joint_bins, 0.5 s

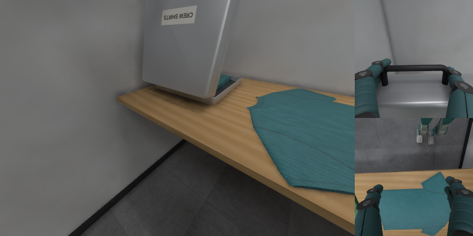R joints 86 69 -48 114 106 -107 -22, 383 -216 306, 0 0 -100, 0 100 0, 126, tips 0 -75 146, 12 74 147, -12 74 147. L joints 84 76 -54 70 -119 30 -64, 733 450 505, 99 2 -15, 1 -100 -6, 119, tips 0 75 145, 12 -56 148, -12 -66 146. Torso joints 487. Base. Head 40 33. Camera 176 57 264, 64 54 -55, 64 -77 0

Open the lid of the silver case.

128 128 128 128 128 128 128 255 128 128 128 128 128 128 128 128 128 132 120 126 115 133 126 118 210 128 128 128 128 128 128 128 128 128 128 119 128 128 128 128
